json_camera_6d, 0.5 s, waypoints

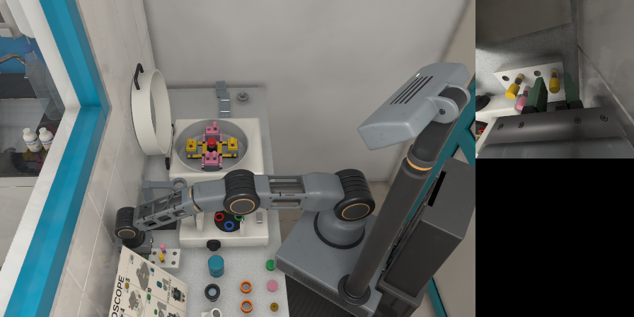R -311 307 1267, 0 66 75, -100 0 1, 30. Base. Camera 1228, 0 -67 -75
{"arm": {"position": [-0.311, 0.307, 1.267], "rotation": [-0.010, 0.752, -0.659, -1.000, -0.005, 0.010], "gripper": 0.030}, "base": [0.000, 0.000, 0.000]}

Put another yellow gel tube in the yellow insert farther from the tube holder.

{"arm": {"position": [-0.312, 0.309, 1.269], "rotation": [-0.013, 0.745, -0.667, -1.000, -0.004, 0.016], "gripper": 0.027}, "base": [0.000, 0.000, 0.000]}
